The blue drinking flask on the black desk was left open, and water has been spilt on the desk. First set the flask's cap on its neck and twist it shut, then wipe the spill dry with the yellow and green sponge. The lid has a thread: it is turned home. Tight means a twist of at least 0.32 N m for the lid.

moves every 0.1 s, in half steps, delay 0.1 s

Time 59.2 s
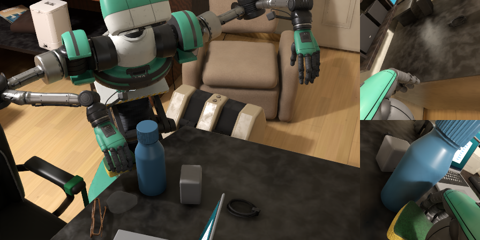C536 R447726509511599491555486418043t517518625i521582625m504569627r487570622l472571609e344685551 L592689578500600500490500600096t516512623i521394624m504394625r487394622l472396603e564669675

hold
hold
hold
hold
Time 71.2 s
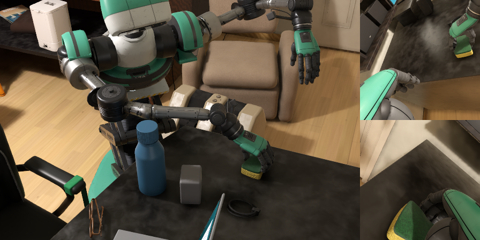C536 R554737518515599498592486465043t517518625i521582625m504569627r487570622l472571609e441691540 L592689578500600500490500600096t516512623i521394624m504394625r487394622l472396603e564669675

hold
hold
Rm500496498
Rt498501500i500503500m500503499r500504501l500505501
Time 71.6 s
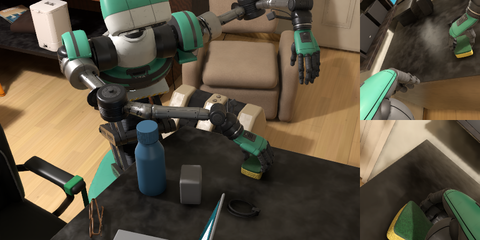C536 R554737518515599498592486465043t517518625i521582625m504569627r487570622l472571609e440691540 L592689578500600500490500600096t516512623i521394624m504394625r487394622l472396603e564669675

Rt498490500i500508500m500515500r500514501l500516500
Rt498484499i500510500m500520499r501517500l500519499
Rt499486499i500508500m500518498r501515499l500516497
Rt499490499m500512498r500513498l500509497
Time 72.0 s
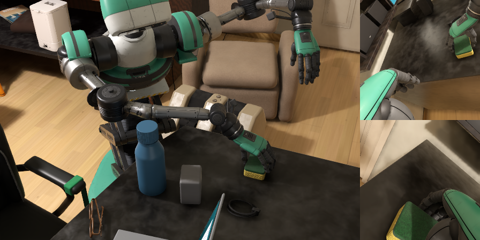C536 R554737518515599498592486465069t515505625i521591625m504587626r488586623l472589609e440691540 L592689578500600500490500600096t516512623i521394624m504394625r487394622l472396603e564669675

Rt500497500m500504500r500507499
Rr500502500
R500496500
R500478500
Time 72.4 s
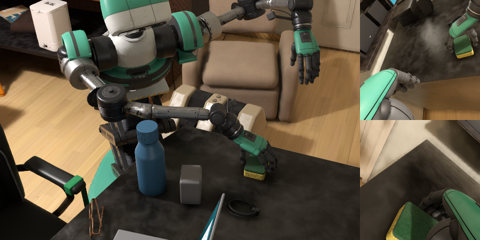C536 R554737518515599498592486465079t515500624i521593625m504594625r488594622l473592608e440691540 L592689578500600500490500600096t516512623i521394624m504394625r487394622l472396603e564669675

R498456499
R495430502502498501500e494454493
R488410507e489440490
R473396516
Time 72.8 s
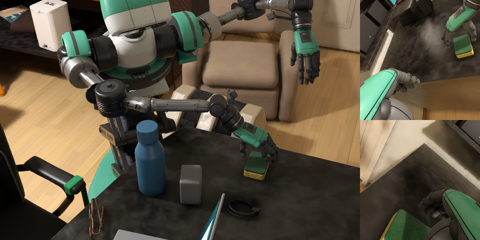C536 R553726518514599499593486465079t515500624i521593625m504594626r488594622l473592608e440687540 L592689578500600500490500600096t516512623i521394624m504394625r487394622l472396603e564669675

R459394525e457436479
R454406527e453432482
R459422525
R469444519
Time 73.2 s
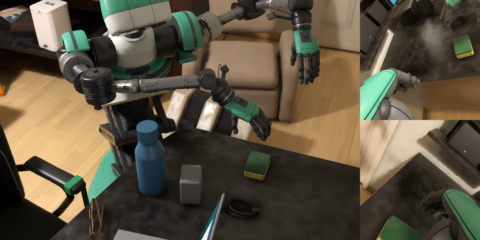C536 R545706523515599499593486466079t515500624i521593625m504594626r488594622l473592608e432673536 L592689578500600500490500600096t516512623i521394624m504394625r487394622l472396603e564669675

R481462513
R490482506
R496494503
hold
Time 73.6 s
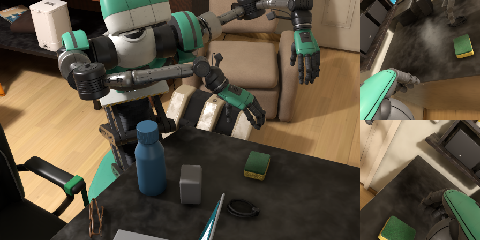C536 R542699525515599499593486466079t515500624i521593625m504594626r488594622l473592608e428668535 L592689578500600500490500600096t516512623i521394624m504394625r487394622l472396603e564669675

hold
hold
hold
hold
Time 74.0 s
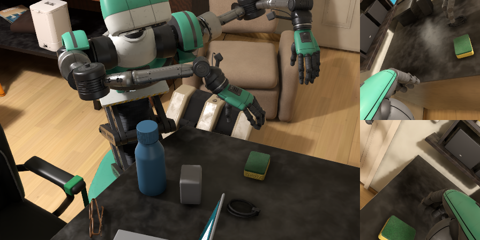C536 R542699525514599499593486466079t515500624i521593625m504594626r488594622l473592608e428668535 L592689578500600500490500600096t516512623i521394624m504394625r487394622l472396603e564669675

hold
hold
hold
hold
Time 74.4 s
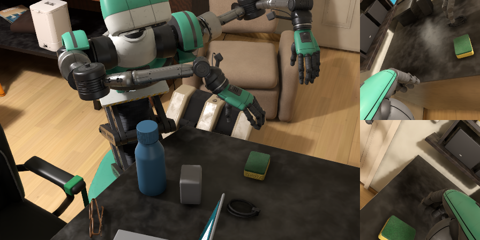C536 R542699525514599499593486466079t515500624i521593625m504594626r488594622l473592608e428668535 L592689578500600500490500600096t516512623i521394624m504394625r487394622l472396603e564669675

hold
hold
hold
hold
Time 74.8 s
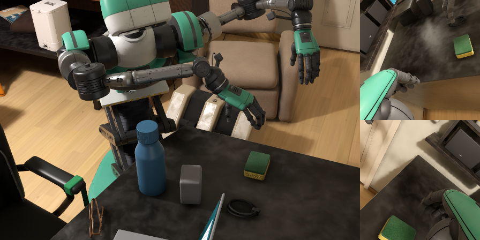C536 R542699525514599499593486466079t515500624i521593625m504594626r488594622l473592608e428668535 L592689578500600500490500600096t516512623i521394624m504394625r487394622l472396603e564669675

hold
hold
hold
hold
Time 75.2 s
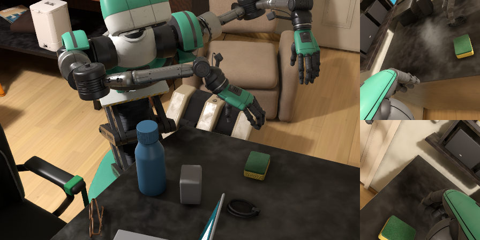C536 R542699525514599499593486466079t515500624i521593625m504594626r488594622l473592608e428668535 L592689578500600500490500600096t516512623i521394624m504394625r487394622l472396603e564669675

hold
hold
hold
hold
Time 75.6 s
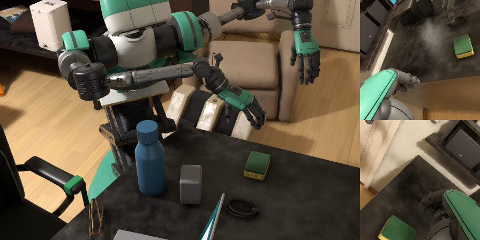C536 R542699525514599499593486466079t515500624i521593625m504594626r488594622l473592608e428668535 L592689578500600500490500600096t516512623i521394624m504394625r487394622l472396603e564669675

done
